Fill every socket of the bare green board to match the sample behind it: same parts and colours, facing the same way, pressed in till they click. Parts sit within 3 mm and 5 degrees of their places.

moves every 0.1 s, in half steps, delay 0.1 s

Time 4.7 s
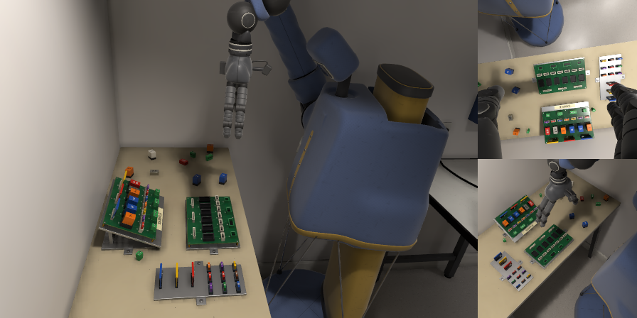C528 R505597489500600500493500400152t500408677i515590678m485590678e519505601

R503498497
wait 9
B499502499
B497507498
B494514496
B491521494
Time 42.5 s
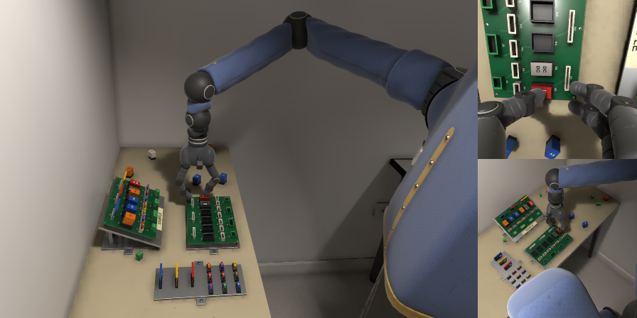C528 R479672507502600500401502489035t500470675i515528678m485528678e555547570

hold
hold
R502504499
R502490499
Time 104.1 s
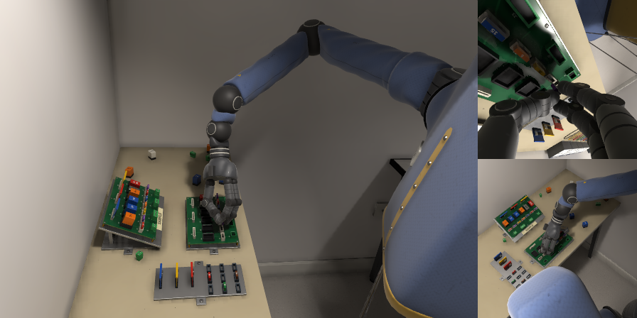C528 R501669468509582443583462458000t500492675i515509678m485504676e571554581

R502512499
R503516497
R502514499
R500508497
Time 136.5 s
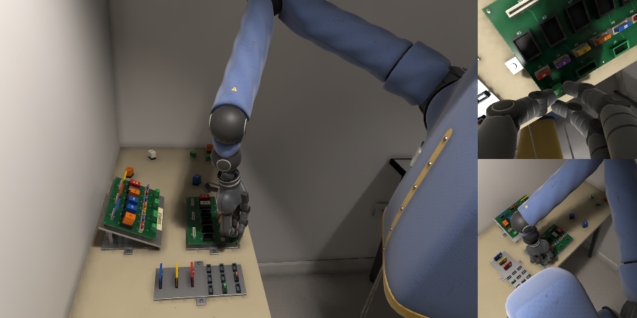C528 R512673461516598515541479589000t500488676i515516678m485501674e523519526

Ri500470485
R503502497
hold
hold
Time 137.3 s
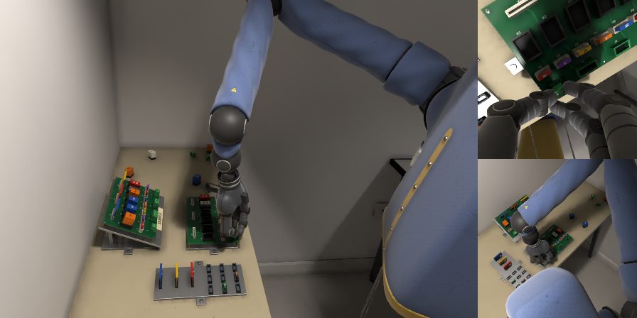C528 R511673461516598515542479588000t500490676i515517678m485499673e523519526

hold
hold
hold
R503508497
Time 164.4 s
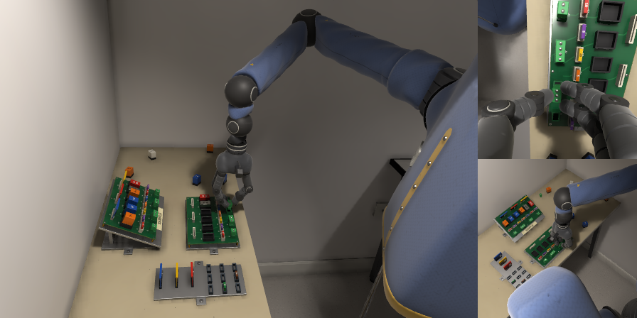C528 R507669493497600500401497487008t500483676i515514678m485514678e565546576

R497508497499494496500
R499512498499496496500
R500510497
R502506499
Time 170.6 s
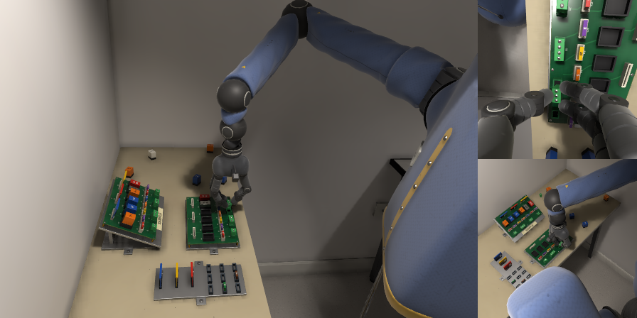C528 R506670493504600508401505487007t500483676i515513677m485513677e554538568

R496500498489502478500e492510496
R497500497491502479500
R500500497494502487500
R500498497
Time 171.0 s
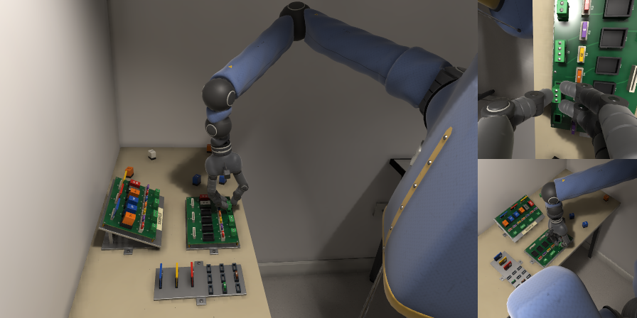C528 R506670493518598501402518488007t500483676i515513677m485513677e552540567

hold
hold
R502504499501502502500
R502512499
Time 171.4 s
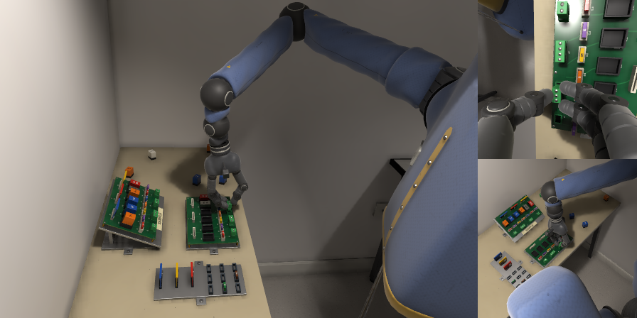C528 R506670493519598500403519489007t500483676i515513677m485513677e552540567

hold
hold
hold
R502504499t500520491i500486494m500484493
R502508499t500527487i500481491m500479490
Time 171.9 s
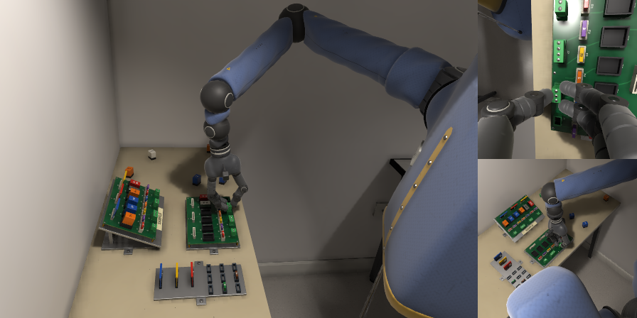C528 R506672493519598501402519489007t500483676i515512677m485513677e552541567

R502512499t500527486i500480491
R502514499m500479490
R502516499
R502518499
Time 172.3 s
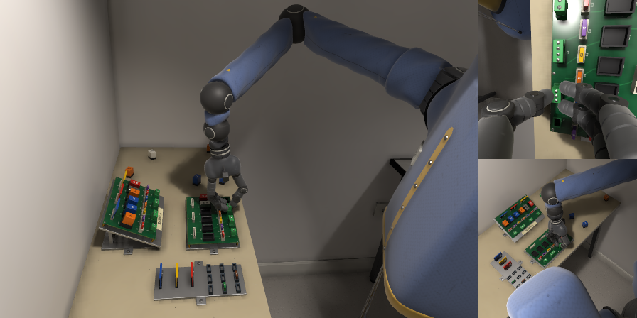C528 R505673493519598501402519489006t500483676i515512677m485512677e551542567

hold
R503512497t500528486m500482492
hold
hold
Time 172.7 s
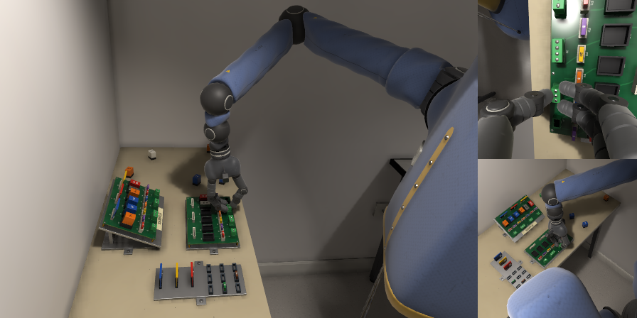C528 R505674493518598501402518490006t500483676i515511677m485511676e551543567

R506506498t500514494i500490496m500491496e500500500
R507500499t500499500i500499500m500499500
R507498499i500501500m500501500
R507496499t500499500
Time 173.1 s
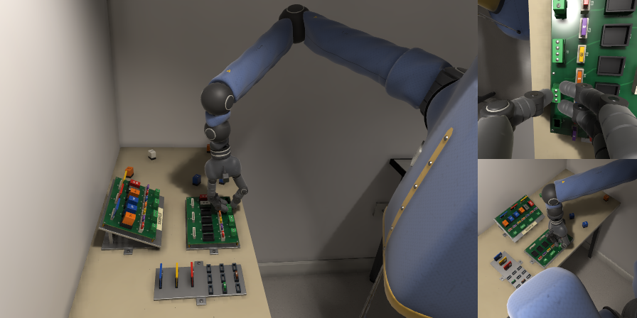C528 R506673493518598501402518490007t500482676i515512677m485512677e552542567

R507490499
R506482498
Rt500501500
Rt500502500i500497499m500497499
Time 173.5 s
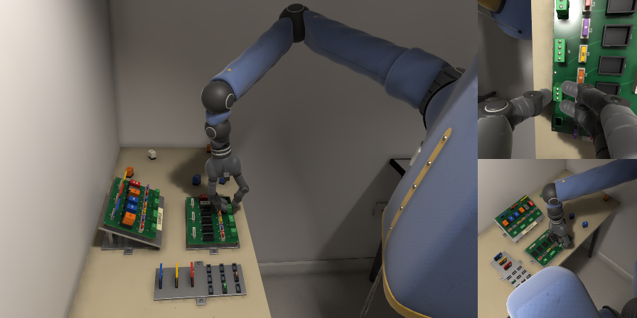C528 R506672493519598501402518490011t500481676i515515678m485515677e552541567

Ri500496499
Rt500501500i500496498m500497498
R502496499t500497500i500499498m500500498
R503488497
R497480500500498500500t500497500i500500499m500502499
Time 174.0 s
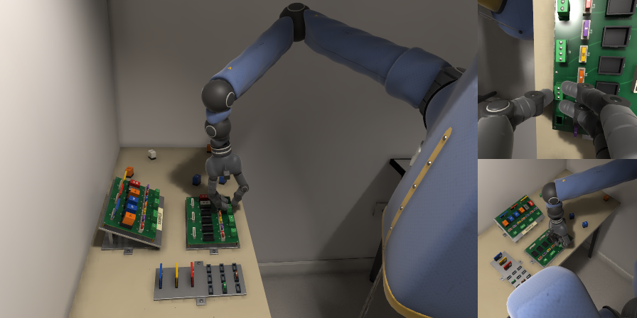C528 R506671493519598501402519490009t500482676i515514677m485513676e552541567

R475476510494484502500i500502500
R448476522488466505500t500499500i500505501m500504501e510484502
R423482533485448507500t500499500i500506502m500505502e506484501
R407488541482436510500e503490500
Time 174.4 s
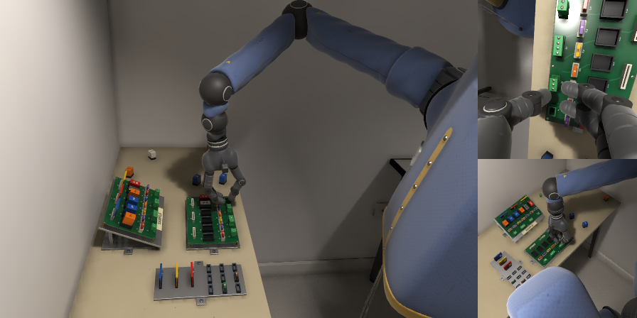C528 R501667496517598499404517477013t500479676i515515676m485515675e554538568

R399492545480432514500t500499500i500503501m500504502e499498498
R399494545482430515500e493500495
R401492544483430517500e491496492
R401492544484430518500e484498487
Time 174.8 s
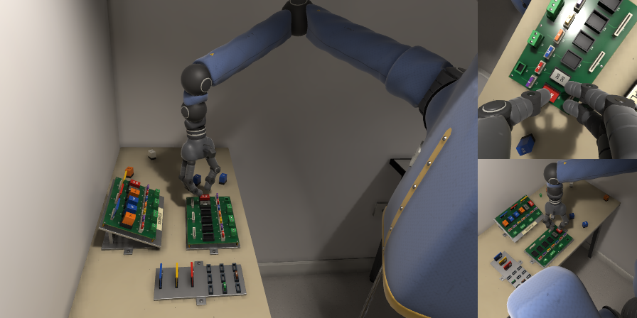C528 R481666505512599491425503434019t500478676i515520678m485520678e553536567

R401492544487430522500e482498484
R401494544487430522500e476500481
R402494545488430523500e474500478
R401492544489432525500e468506474
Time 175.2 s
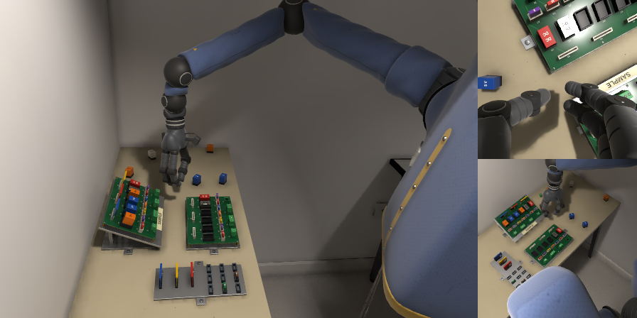C528 R460665514506599484466487407020t500478676i515520678m485521678e549534563

R402494542491432526500e466530478
R402494542492432528500
R401498544493432529500e459534469
R400500539495434528500e451540460
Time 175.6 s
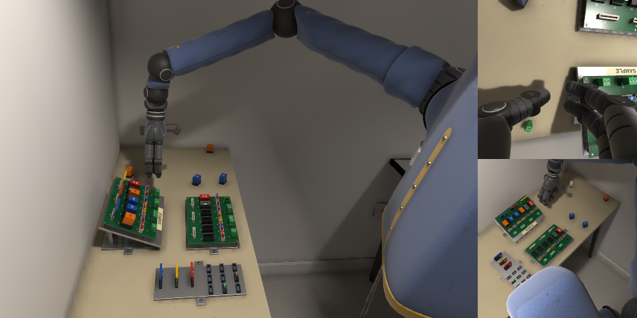C528 R439664524499597476518477404020t500478676i515520678m485521678e542537558

R401518528496440527500
R405532517498448525500e434566440
R423542504500470516500e439572442
R448540497501490507500e450566446
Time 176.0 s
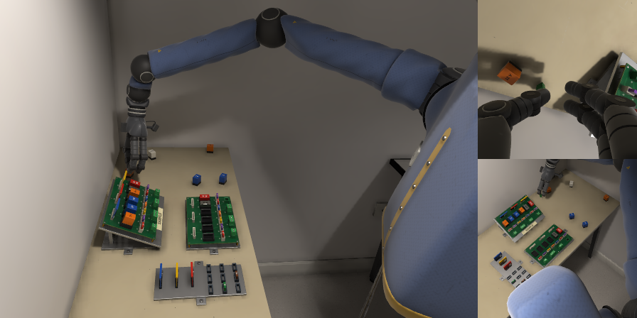C528 R418667531493595470560480423020t500478676i515520678m485521678e530545547

R475526492
hold
hold
hold
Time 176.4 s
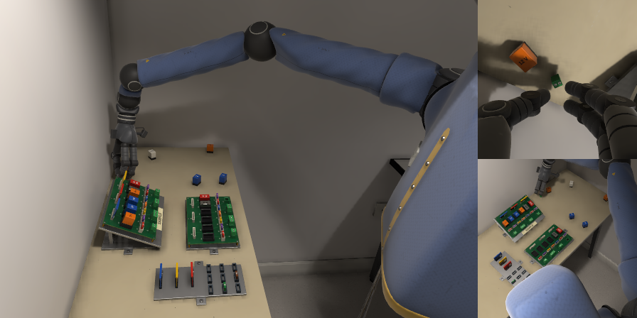C528 R410673531492595470564482426020t500478676i515520678m485521678e524553541

hold
hold
R500500497
R503500497
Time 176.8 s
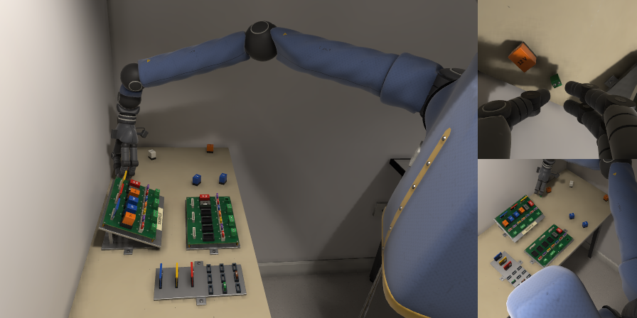C528 R410673531492595470564482426020t500478676i515520678m485521678e525553541

hold
hold
hold
R502508496
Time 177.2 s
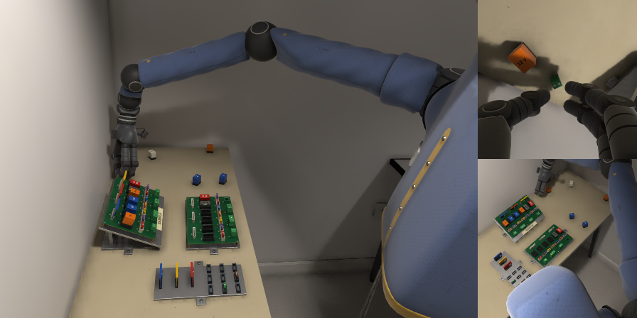C528 R410674531492595470564482425020t500478676i515520678m485521678e525553541

R503518495500502500500
R503524495
R503520497
hold
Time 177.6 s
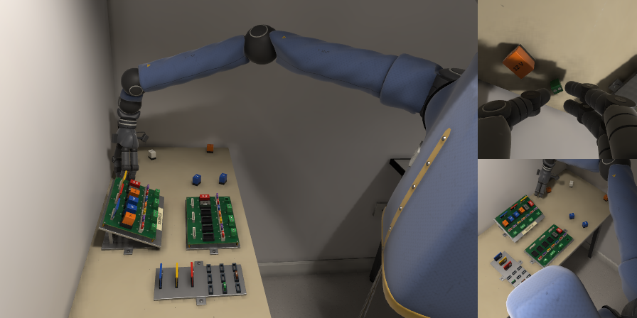C528 R410678531492595470563482425020t500478676i515520678m485521678e524555541

R502502496
hold
hold
hold
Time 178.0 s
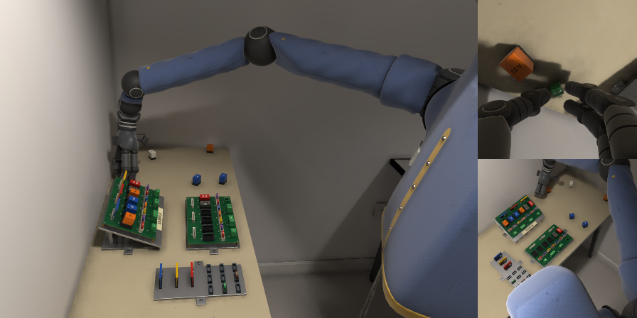C528 R410679530491595470564482425020t500478676i515520678m485521678e524557541

hold
R503496500
R503494500
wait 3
Rt500504500i500496500m500495500
hold
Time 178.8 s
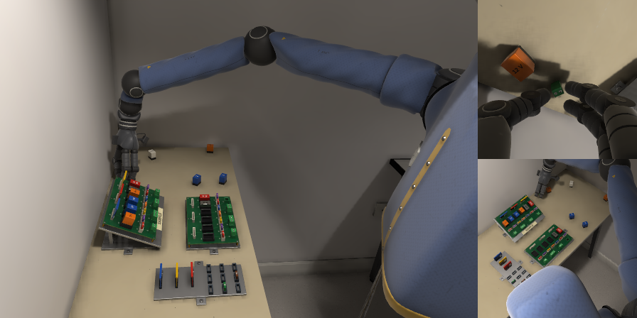C528 R411679531491595470564482425020t500478676i515520678m485521678e524556541

Rt500504500
Rt500504500i500496500m500495500
Rt500504500i500496500m500495500
Rt500504500i500496500m500495500
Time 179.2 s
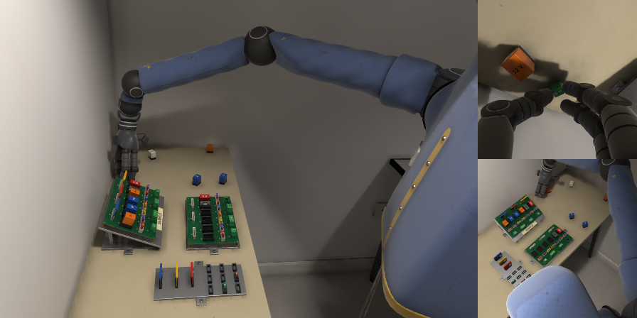C528 R411679531491595470564482425010t500483676i515516678m485515678e524556541

Rt500499500i500501500m500495500
Rm500495500
Rt500501500i500499500m500500499
Rt500507498i500494499m500498499
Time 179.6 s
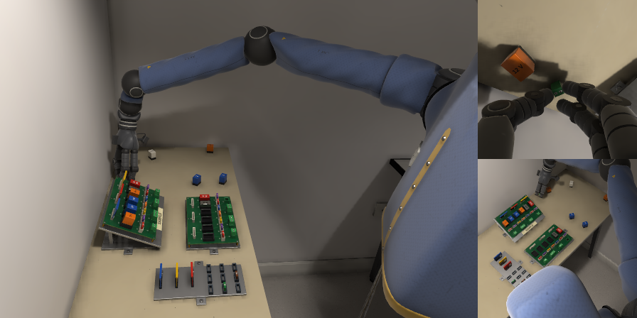C528 R411679531491595470564482425007t500483677i515517678m485509678e524556541

Rt500512496i500490497m500495497
Rt500514494i500488495m500492496
Rm500493497
R502496499i500486494m500495498
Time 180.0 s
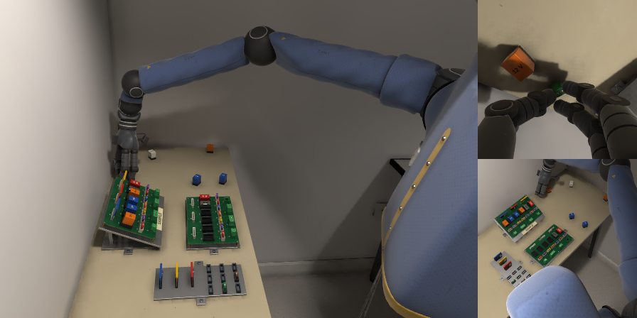C528 R411679531491595470564482425000t500488675i515516679m485504675e524556541

Rt500510496
hold
hold
hold
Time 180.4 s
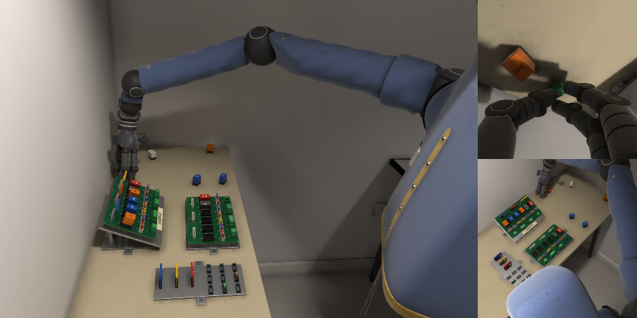C528 R410679531491595470564482425000t500488675i515516678m485502674e524556541

R502486499
R506476498501498502500
R534472500503494500500
R567478499506484501500
R590480493510466502500e545460548
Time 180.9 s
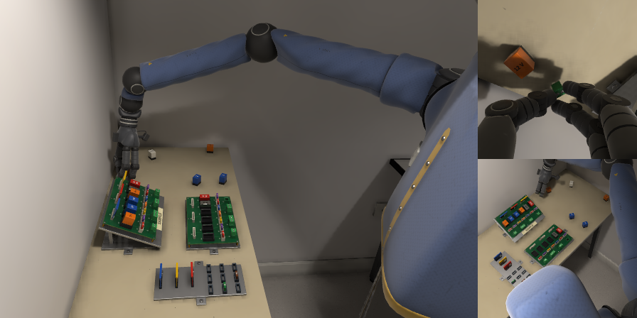C528 R413676531492595471565483426000t500488675i515516678m485502674e527553544

R600482482515446503500e540462539
R600482474517436502500e531470528
R599484469516432500500e525470521
R600486466516432497500e523478518
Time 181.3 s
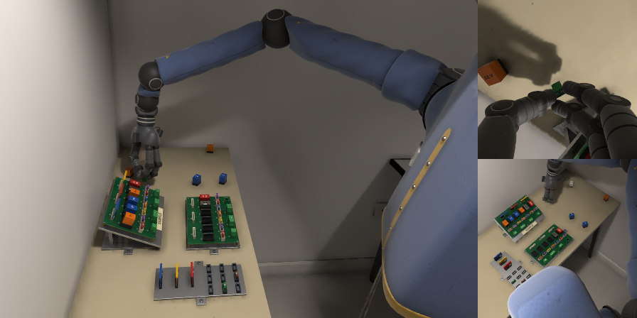C528 R432672528497598478586491450000t500488675i515516678m485502674e537544554

R598484465515432496500e515474508
R601486465512432493500e514478507
R600486466511432491500e508484504
R600488466509432490500
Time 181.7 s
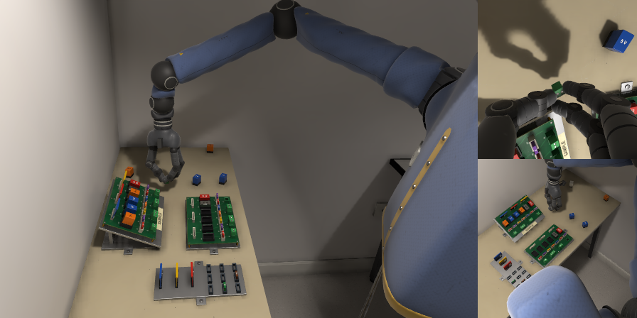C528 R453670522506599489600493495000t500488675i515516678m485502674e544537559

R600486466508432488500
R601484465506432485500
R598486465504432483500
R600486466503432482500e490460475
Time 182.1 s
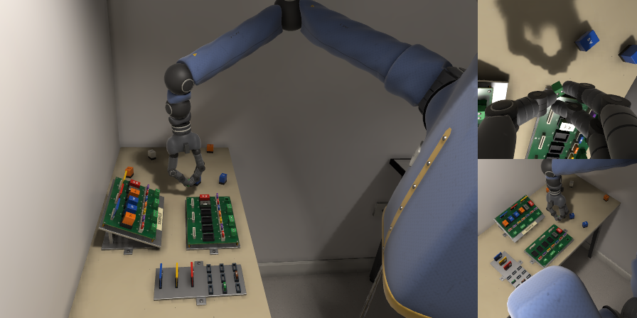C528 R474667516515599500590486541000t500488675i515516678m485502674e546530559

R600486466502432480500t500509497i500484494m500499500e488460473
R600490466501434479500e484468472
R595496467499438477500e480478473
R573512475499454483500e479496478
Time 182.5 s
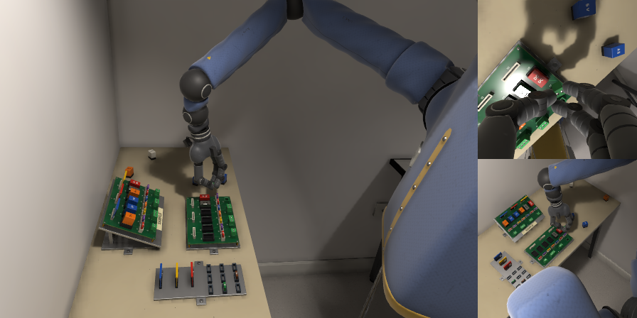C528 R494665510524596511558477578000t500487676i515516678m485502675e546522555

R546526483498474488500
R524522491
R509508495500498497500
hold
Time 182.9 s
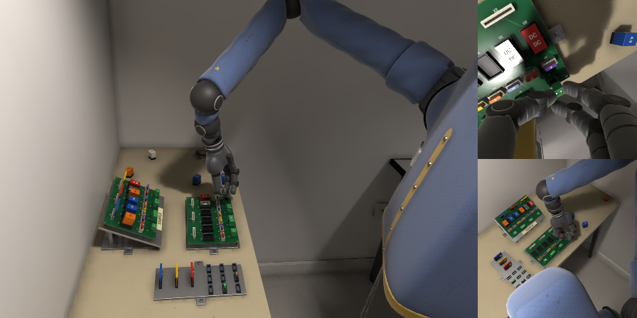C528 R505669507529594516537474589000t500487676i515516678m485502675e543522553

hold
R501502494
R501510494
R502514496
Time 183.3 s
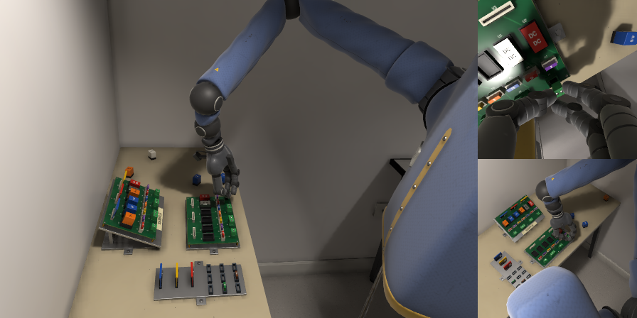C528 R506669506529594516537473589000t500487676i515516678m485502675e542522552

R500512497
R500506497
R503504497
hold
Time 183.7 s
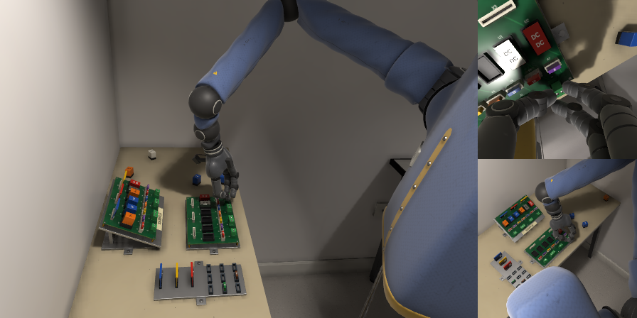C528 R505672506530594516537473589000t500488676i515516678m485502675e541524552

hold
R502502499500502500500t500513494i500482492m500496498
R502504499500506500500t500522489i500475488m500489494
R503504497t500525487i500472487m500486493
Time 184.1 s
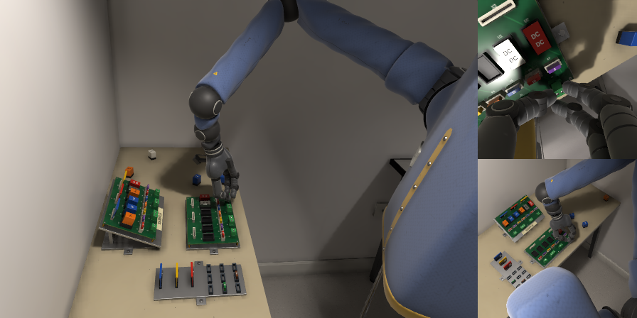C528 R505672506529594516538473589000t500488676i515516678m485502675e541524552

R503504497i500471486
Rt500524487
hold
hold
R502506499
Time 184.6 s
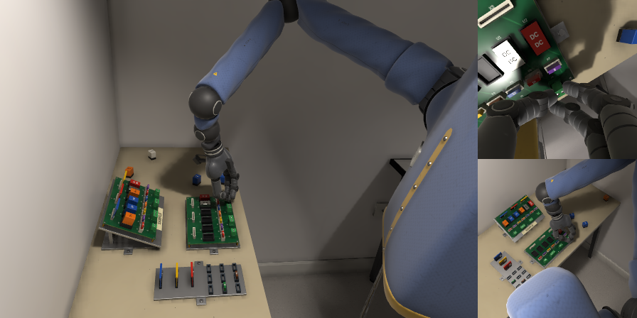C528 R505672506530594515540473588000t500489675i515516678m485499673e541525552

R502508499
R503510497
R504512499
hold
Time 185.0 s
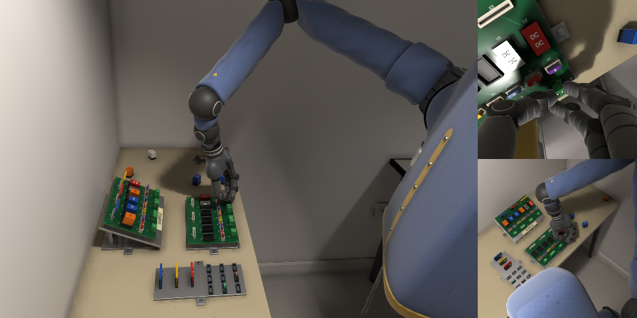C528 R505673506530594515540473588000t500489675i515516678m485499673e541525552

hold
R503512500t500525486i500473489
R503514500
R502514499
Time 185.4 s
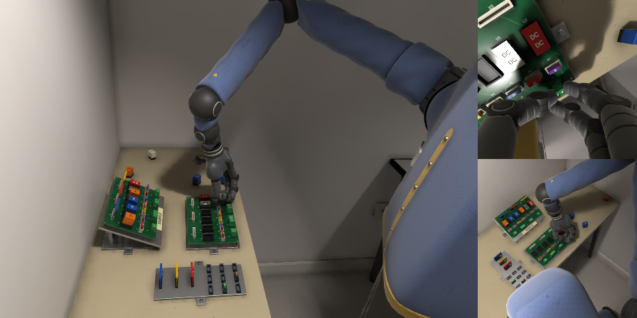C528 R505673506530594515540473588000t500490675i515517678m485499673e541525552

R504516499
hold
hold
hold
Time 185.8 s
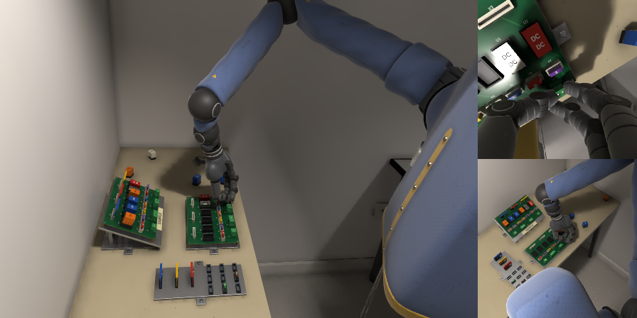C528 R505674506530594515540473588000t500490674i515517678m485499673e540526552

R506504501t500513494i500486495m500494497
R504500502t500501500i500499500m500499500
R504500502t500499500i500501500m500502500
R504498502t500498499i500503500m500503500
R503488500t500498499i500504500m500504500
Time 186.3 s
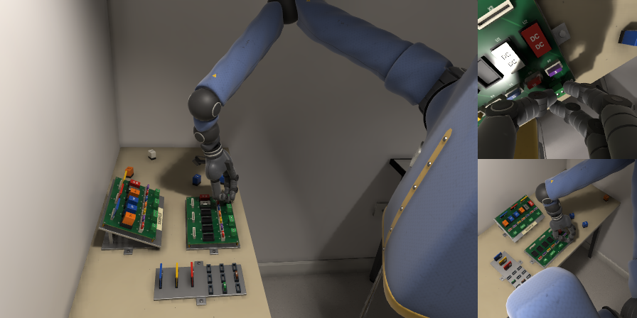C528 R505674506530594515539473588000t500488675i515518679m485499674e541526552

R503478500i500503500
R502480499i500501500
Ri500497500
Rm500506501
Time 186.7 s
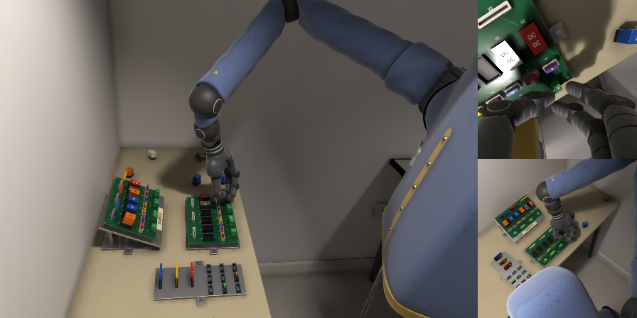C528 R506671506530594515540474588004t500485675i515521679m485503674e542524553

Rt500498502m500510503
Rt500497502m500511504
Rt500497502m500509503
R503494497t500490501i500507500m500513502
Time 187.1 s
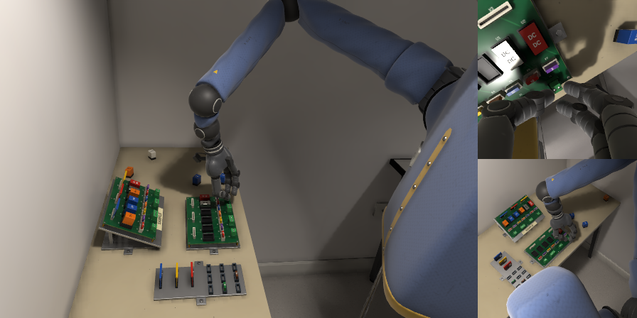C528 R505671506530594515540473588008t500484676i515518678m485511676e542524553

R503490497t500488501i500509500m500513501
R493480501501506502500t500490500m500511500
R482466507505518506500m500506500e508484501
R464464517509534511500e512486505
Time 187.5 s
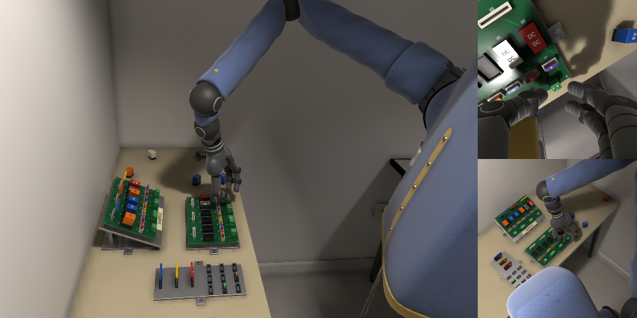C528 R505669506530594515541473587030t500473677i515525678m485525678e543523553

R449476527513554515500e512500511
R439490533514566520500
R436496533515570521500
R436498533515570521500
